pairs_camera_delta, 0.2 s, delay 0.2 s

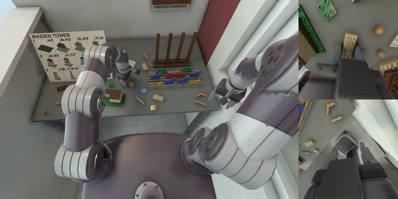R 321 9 641, 0 46 89, 85 47 -25, 71. L -147 -118 932, 0 47 88, 44 -79 42, 43. Base. Camera 789, 0 -47 -88

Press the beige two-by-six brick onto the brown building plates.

R: position x=+0 y=+0 z=+0 rotation rx=+0.1 ry=+0.0 rz=+0.0 | L: position x=+0 y=+0 z=+1 rotation rx=+0.1 ry=+0.0 rz=+0.0 grip=-40 | base forward=+0 left=+0 turn_left=+0.0
